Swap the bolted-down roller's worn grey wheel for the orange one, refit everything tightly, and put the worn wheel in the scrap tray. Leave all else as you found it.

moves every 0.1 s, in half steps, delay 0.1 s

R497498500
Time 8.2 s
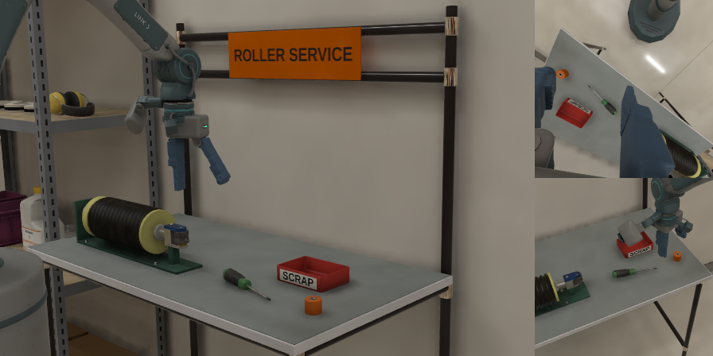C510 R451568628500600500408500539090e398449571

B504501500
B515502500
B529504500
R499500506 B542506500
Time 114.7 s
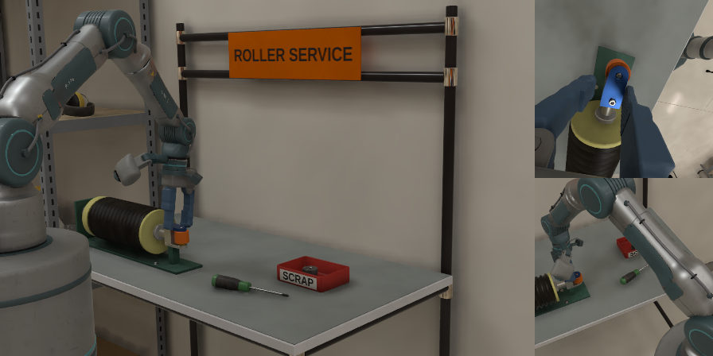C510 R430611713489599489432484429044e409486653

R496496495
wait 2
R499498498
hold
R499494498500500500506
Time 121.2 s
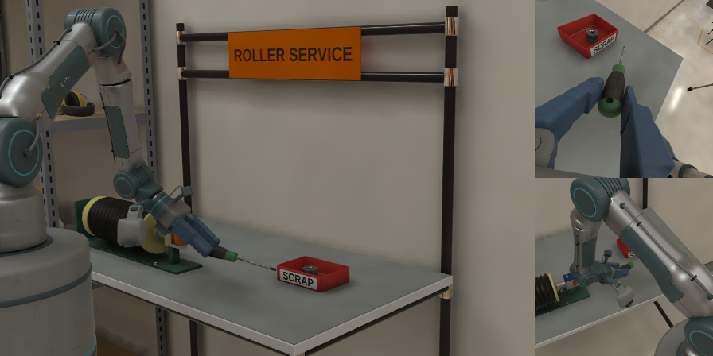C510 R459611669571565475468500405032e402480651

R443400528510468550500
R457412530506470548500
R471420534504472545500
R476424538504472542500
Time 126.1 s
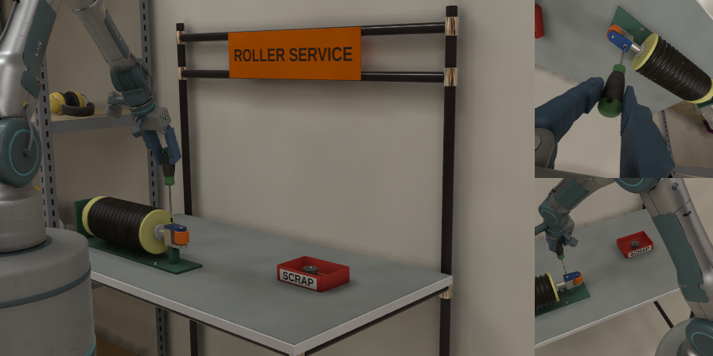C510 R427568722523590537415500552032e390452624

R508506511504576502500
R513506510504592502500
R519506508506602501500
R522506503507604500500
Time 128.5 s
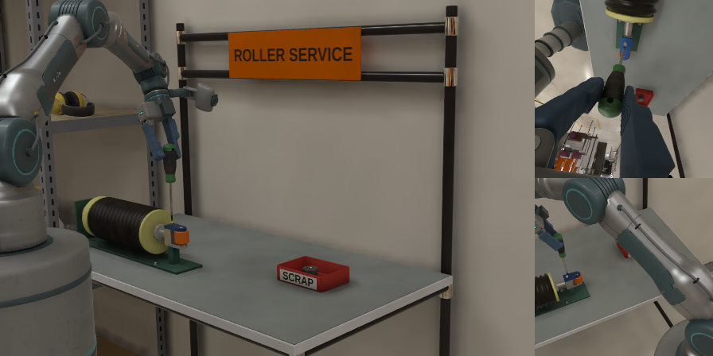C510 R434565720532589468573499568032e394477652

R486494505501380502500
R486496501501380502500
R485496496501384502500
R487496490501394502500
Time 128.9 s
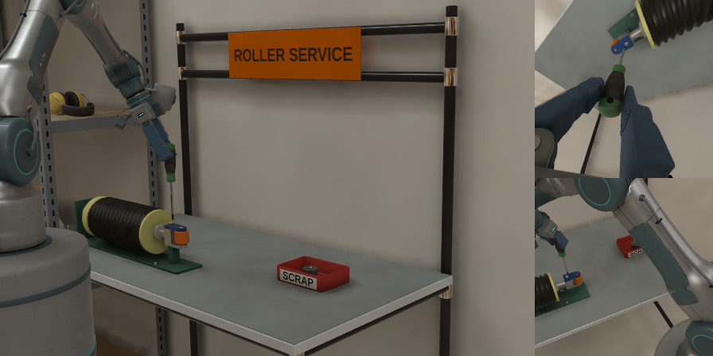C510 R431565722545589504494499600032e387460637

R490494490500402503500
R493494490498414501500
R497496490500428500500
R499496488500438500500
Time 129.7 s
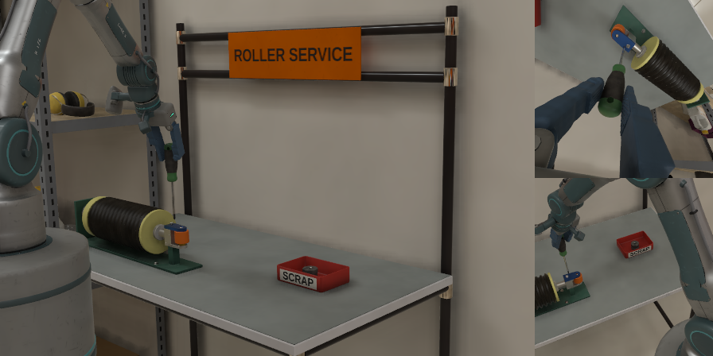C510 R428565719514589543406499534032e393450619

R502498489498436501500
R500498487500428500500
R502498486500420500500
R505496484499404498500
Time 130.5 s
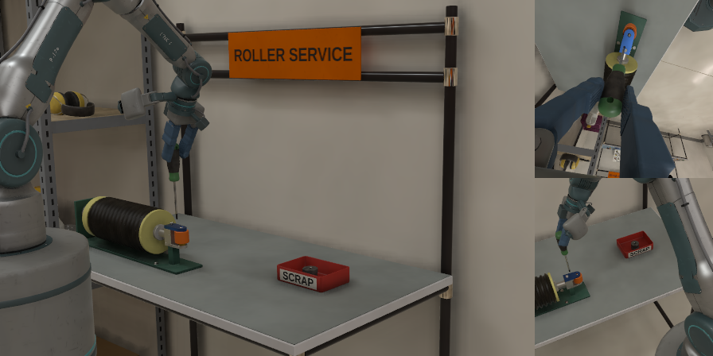C510 R430564714464589527438498422032e410459626

R517498490499382498500
R516500495499388496500
R514500499500402497500
R509500498499428498500
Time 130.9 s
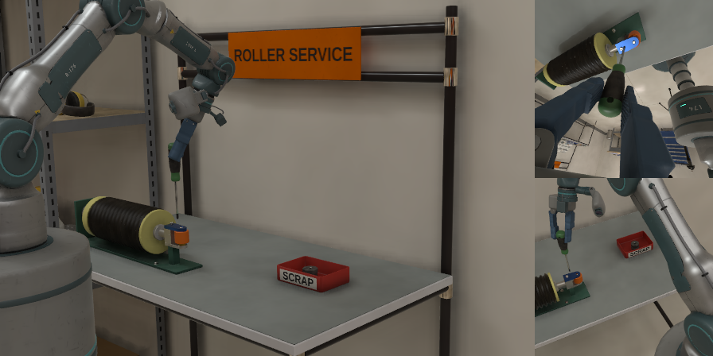C510 R434564712455589495508499400032e417475640

R506498498499456498500
R500498497500480497500
hold
hold
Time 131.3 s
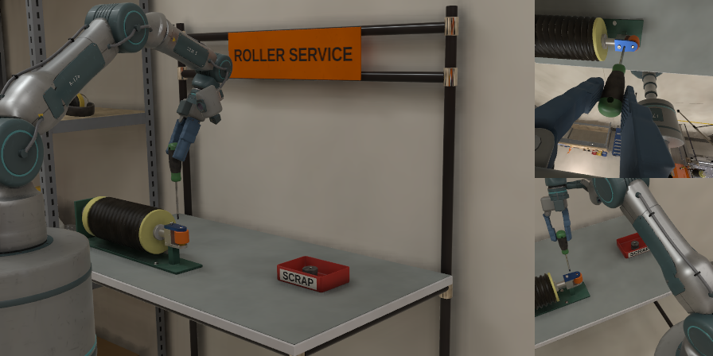C510 R437564712463589475553498415032e416482646

hold
hold
hold
R494498499
R482500506498500501500
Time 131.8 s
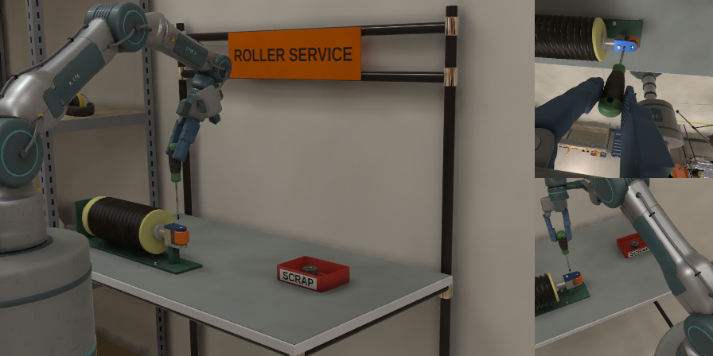C510 R436564712463590475553498415032e416482647

R468504511
R473510510
R487510502500502500500
R494510492500516500500
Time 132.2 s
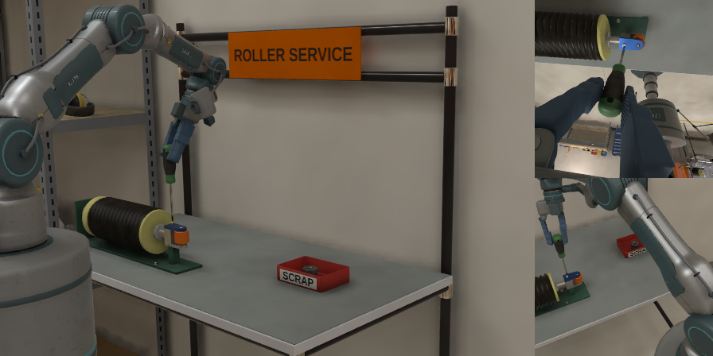C510 R432566714463589474553497415032e414483648

R492508486500536500500
R485506484500564500500
R480504487498588501500
R478504491496600501500
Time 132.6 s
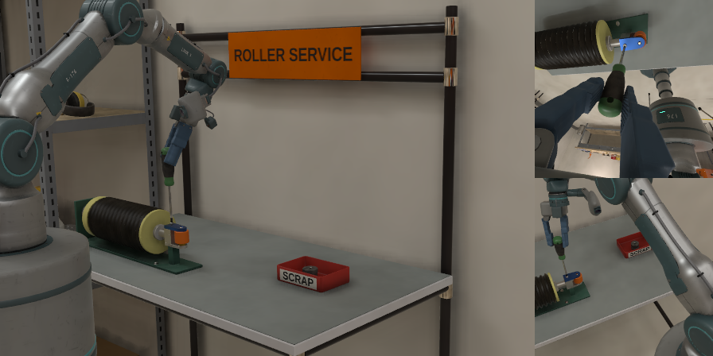C510 R430567713458590487529500404032e415476643

R479504498494604502500
R480504503494606505500
R480506507495606506500
R483506510495604506500
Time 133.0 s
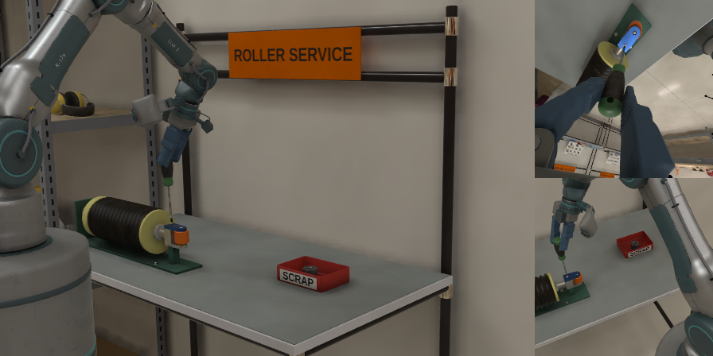C510 R427567714461590521456501410032e410462629

R484506512496604505500
R488506514498600507500
R494506515499594506500
R498504514500580507500
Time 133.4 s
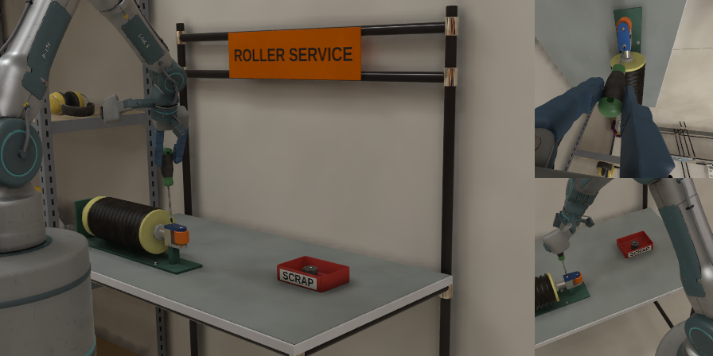C510 R425568717485589542406501466032e400453621

R498504511502568506500
R500504510502560506500
R499504508502554506500
R497504510502550506500
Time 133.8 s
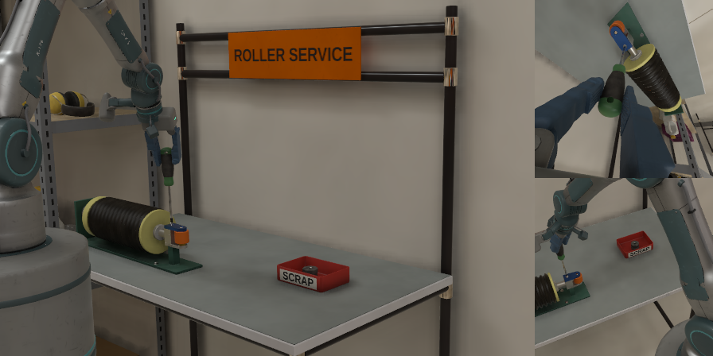C510 R425568720508589544402500518032e394451621

R497504510504550505500
R498504511504554505500
R501504512504558505500
R504504512504562505500
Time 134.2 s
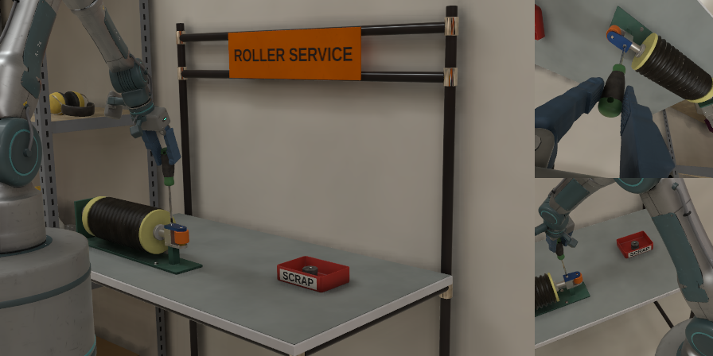C510 R427568722524590537416500554032e390452624

R508504511505576504500
R514504512507592502500
R519504508506602501500
R522504503504604499500
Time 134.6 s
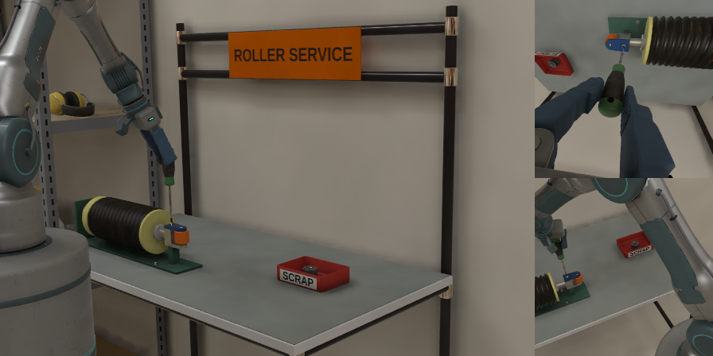C510 R428568723538590523449500586032e387457633

R523504498506606498500
R524504492506606498500
R522504486506604495500
R520504483505604496500
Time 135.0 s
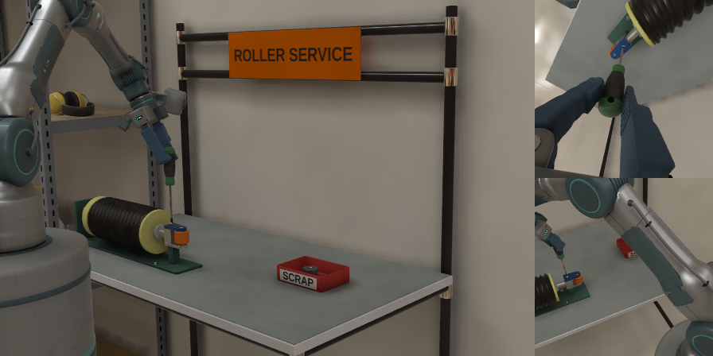C510 R432568724542590485532501595032e389471647

R513504480504600495500
R507504480502592496500
R501504482501570494500
R498504484499546496500
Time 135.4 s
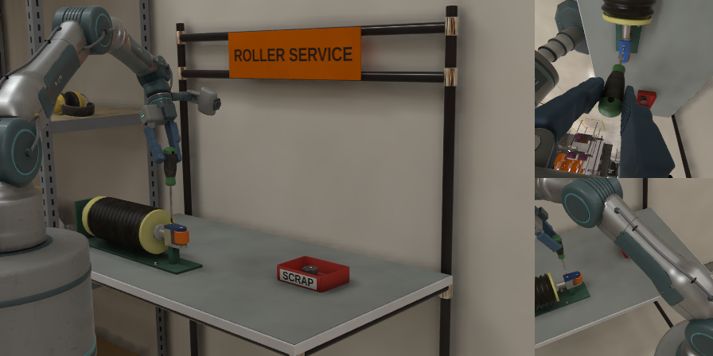C510 R435567721522590462587500550032e397484656

R496504488499524496500
R498504491500510497500
hold
hold
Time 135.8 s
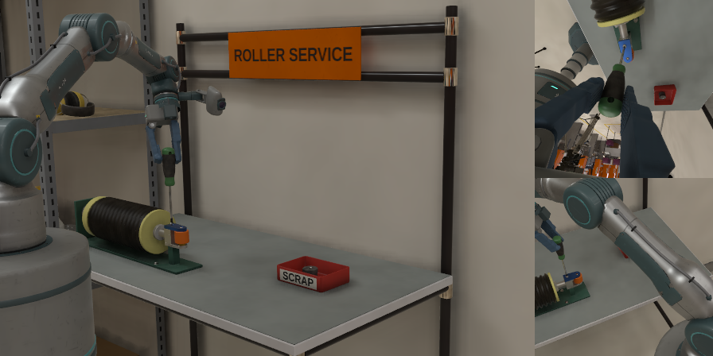C510 R434567719515589458596497529032e399487657

R500496497498496501500
R500486497500488500500
R497482500500460500500
R495482504502430499500
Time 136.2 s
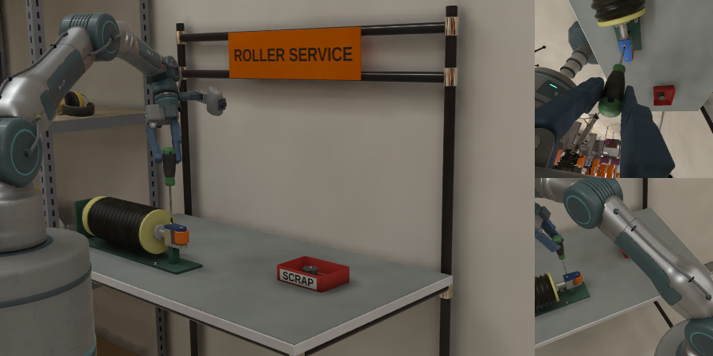C510 R434567719516589458595498533032e399486656

R493488508500402497500
R492492509502388499500
R488494507500382500500
R485496504501380502500
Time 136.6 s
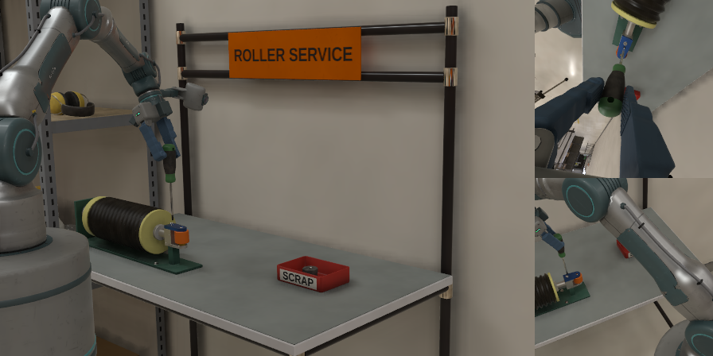C510 R433565721539589476556498583032e391473648

R486496501501380502500
R485494496501382502500
R487494492501394502500
R490496490501406502500
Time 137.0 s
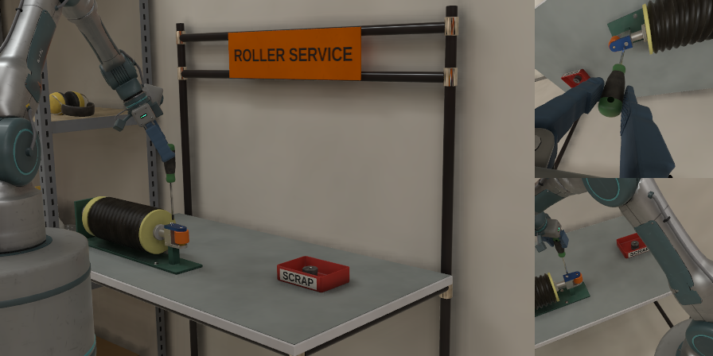C510 R430565722543589515471498596032e387457632

R494496489498420501500
R497496490498432501500
R498496491500440500500
R498496491500444500500
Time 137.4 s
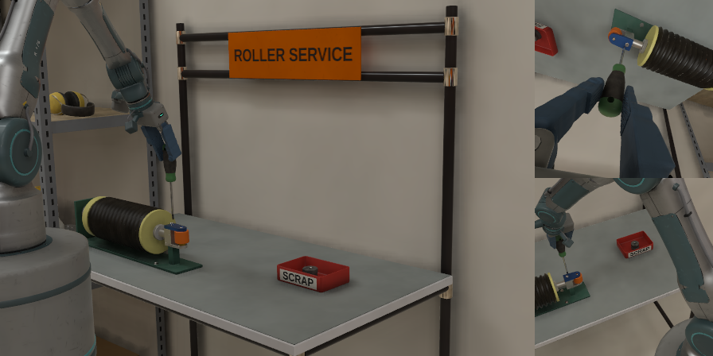C510 R428565720526589537421498562032e390451622

R499496488499446498500
R500498487499444498500
R500498487500442500500
R500498487498438501500
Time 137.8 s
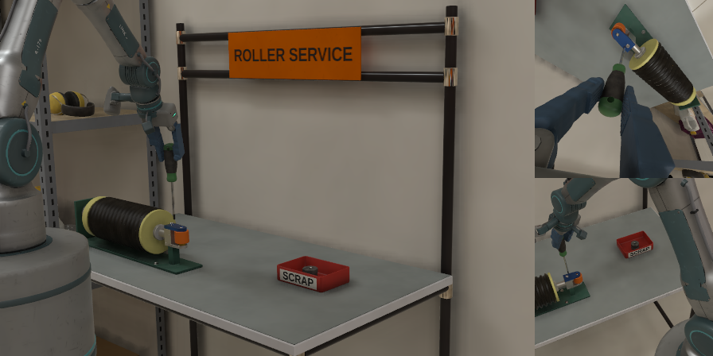C510 R428565719510589544403498525032e394450619

R500498487497430500500
R502498486499420498500
R504498485500404500500
R507498482498390501500
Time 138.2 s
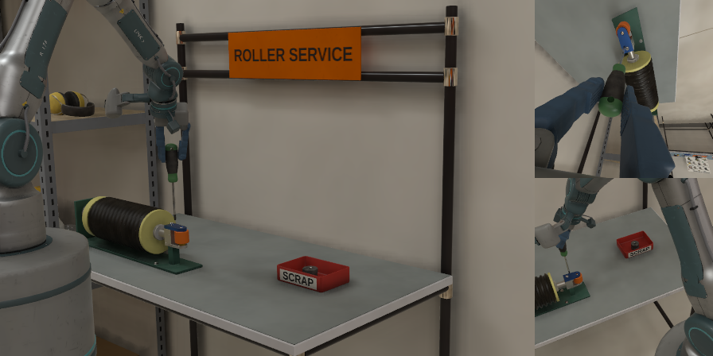C510 R428565716487589543403498475032e400452619

R512498483498382501500
R516498485499380498500
R516500488499378498500
R517500490499380498500
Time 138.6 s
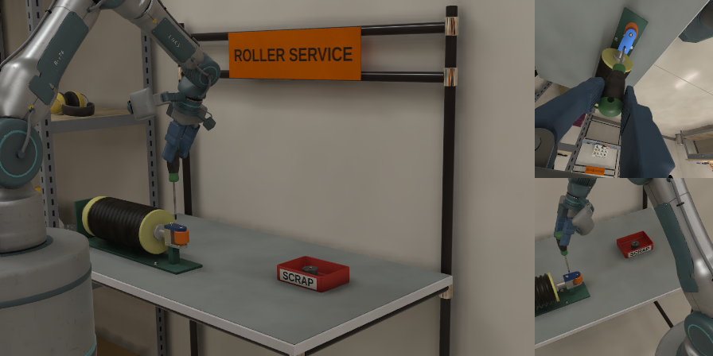C510 R431564713459589519454498411032e412463629

R517500492499388498500
R515498496500400497500
R509498498500424497500
R506498498500452497500
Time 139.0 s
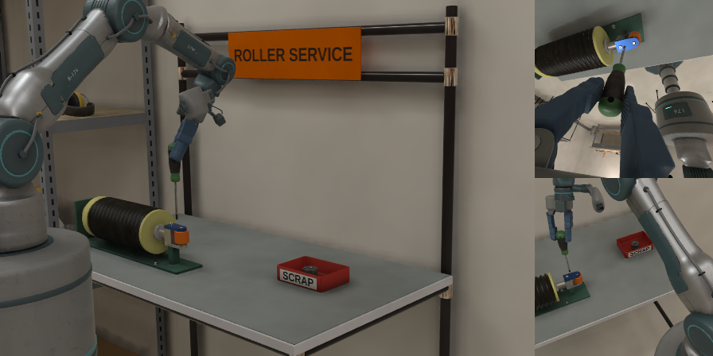C510 R435564712457589484533498406032e417479643

R500498497499478498500
hold
hold
R499498498502500499500
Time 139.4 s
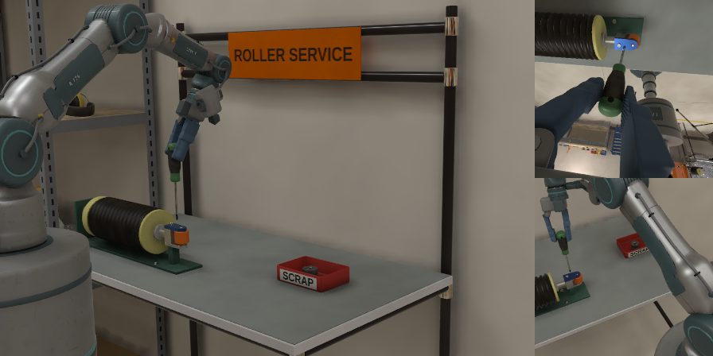C510 R436564712462589474553498415032e416483647

hold
hold
R485502506
R471506514
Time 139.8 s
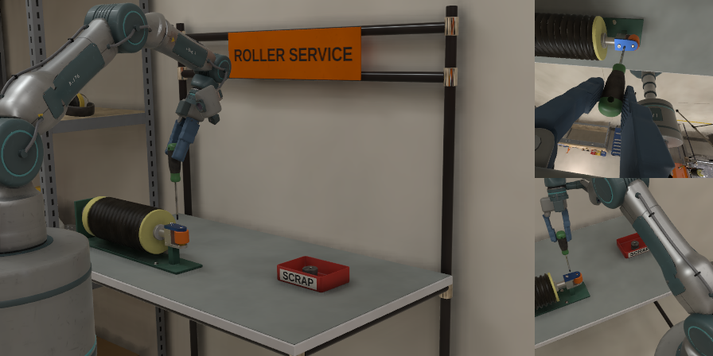C510 R436564712463589475553498415032e416483647

R474510512
R487510502500502500500
R496510491500516500500
R494508485500536500500
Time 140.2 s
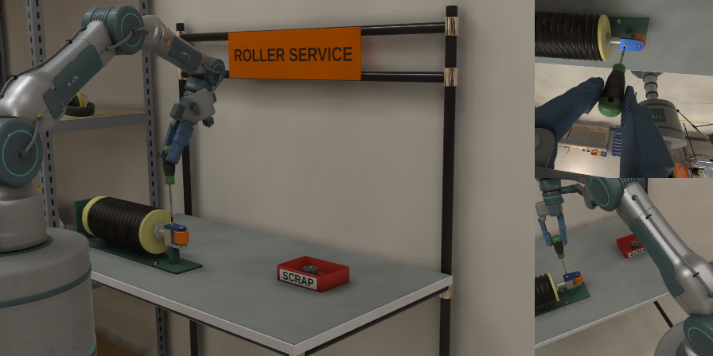C510 R432567715463589474553497415032e414484648

R486504485500564500500
R480504487497588500500
R478504494496600501500
R479504498494604502500
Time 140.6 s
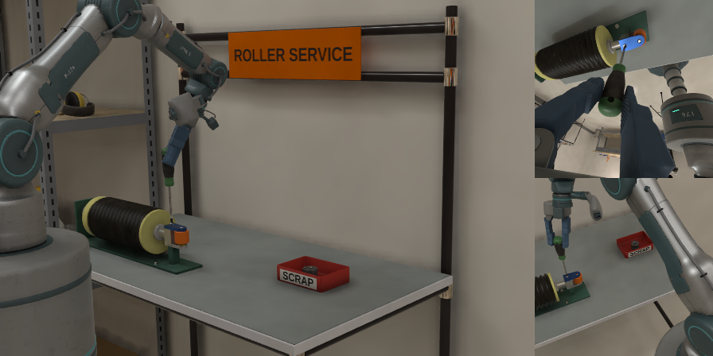C510 R430567713456590495512501401032e414473639

R480504503494604505500
R480504507495604506500
R483504510496604505500
R485506514496604505500
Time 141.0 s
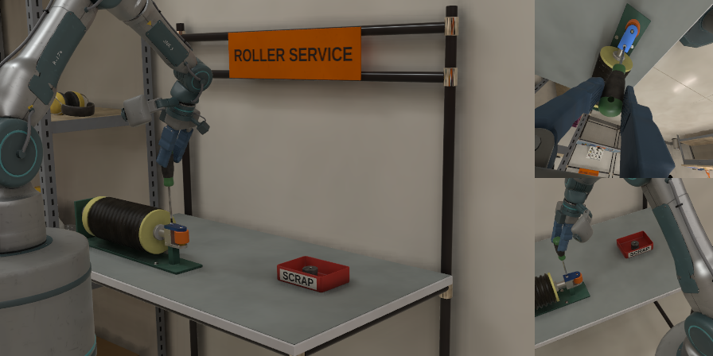C510 R426568715465590527440501420032e408459627

R491504514498600507500
R494504515499594506500
R497504512502582506500
R498504511502568506500
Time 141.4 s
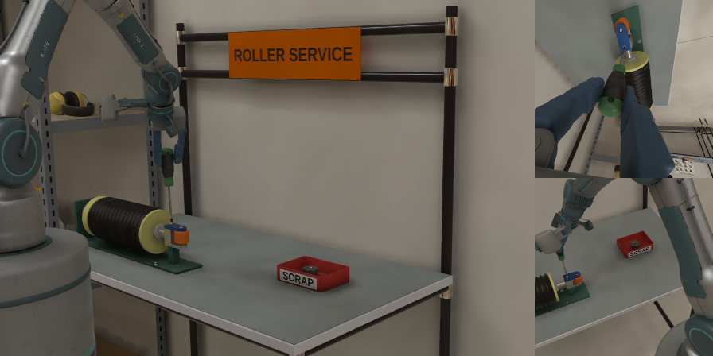C510 R425568718492590543402500481032e398452621

R500504510502560506500
R500504510502554506500
R497504510504552505500
R498504511504552505500
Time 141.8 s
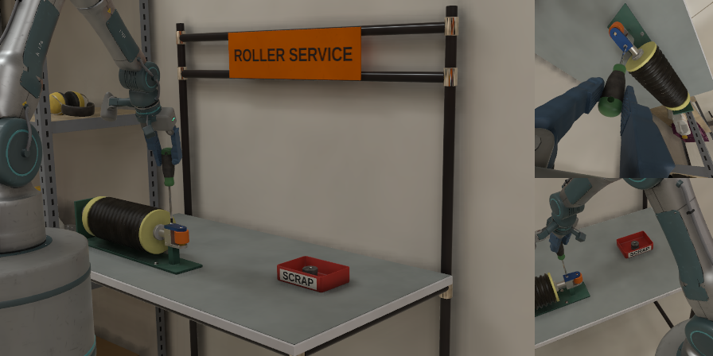C510 R426568720512590543404500527032e393451622

R498504511504554505500
R501504512504558505500
R504504512504564505500
R507504512504576502500
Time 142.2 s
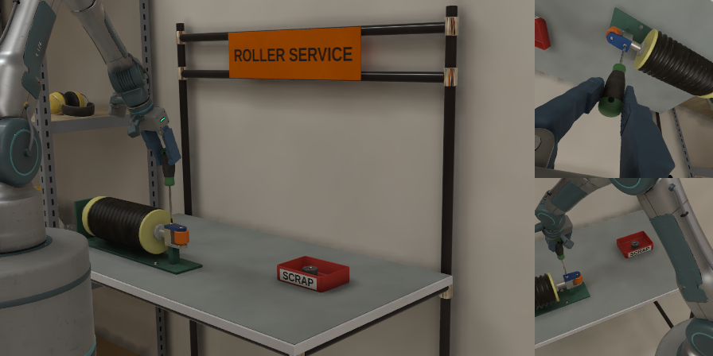C510 R427568722528590534422500563032e390453626

R513504510504592502500
R520504507506602501500
R524504502507604500500
R525504496506604498500
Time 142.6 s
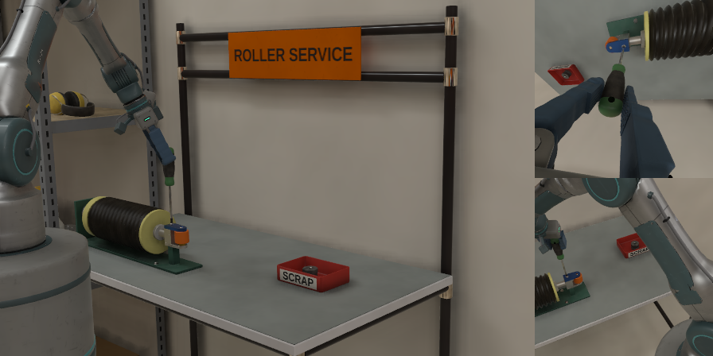C510 R430568724542590510476501597032e387461637

R521504492505604496500
R520504487505606496500
R518504484505606494500
R513504480504600495500
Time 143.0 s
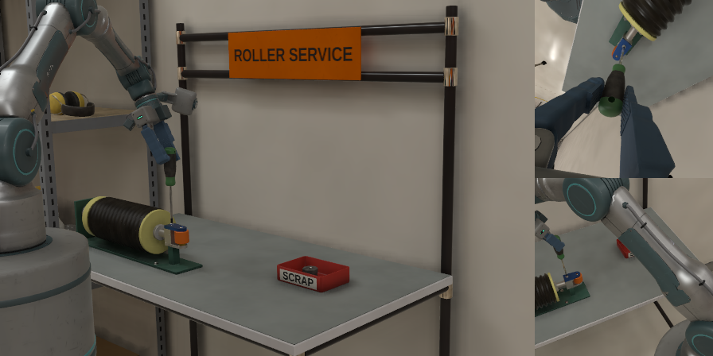C510 R433568723538590477550501587032e391475650

R507504480504590495500
R503504480501570494500
R498504484499546496500
R497504490499524496500
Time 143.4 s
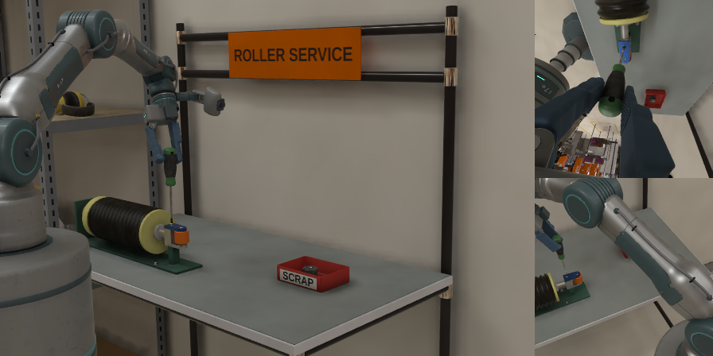C510 R435568720518590460592499539032e399486656

R497504492
hold
R501504494500500500500
hold
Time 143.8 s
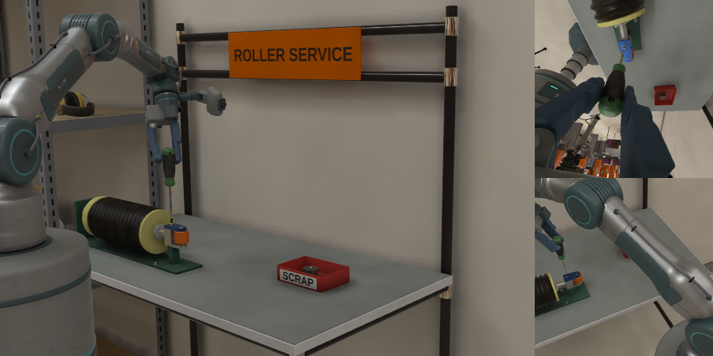C510 R434568719515589458596498529032e400487657

hold
R500498497499498498500
R500488497499494498500
R500482500500468500500
